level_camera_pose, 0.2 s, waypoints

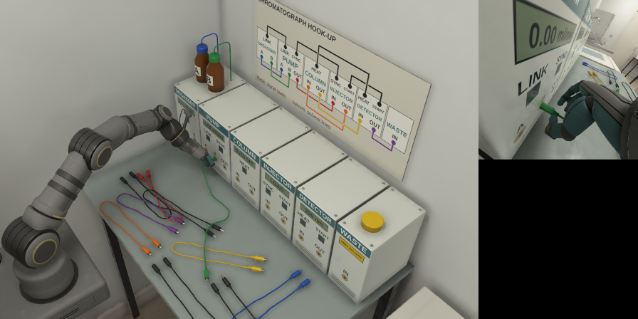R -115 1100 1166, 35 89 28, 62 0 -78, 12, tips 14 22 91, 14 57 92, 6 37 58. Base. Camera 1163, -1 68 73, 100 1 0
R471775541535589528562500422012t500500500i500500500m500500500 B500500500

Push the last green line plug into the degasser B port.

R471775541535590528562500422011t501501500m499500503
